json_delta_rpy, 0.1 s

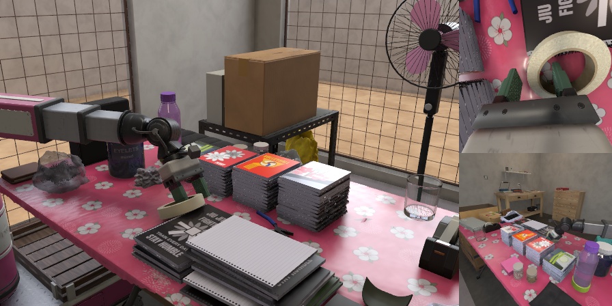R 247 -760 40, -1 -58 -82, -100 0 1, 56. Camera -403 -1467 512, 70 63 -35, 67 -74 0

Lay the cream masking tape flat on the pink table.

{"arm": {"position": {"x": 0.6, "y": 0.5, "z": -0.7}, "grip": 0.17}}
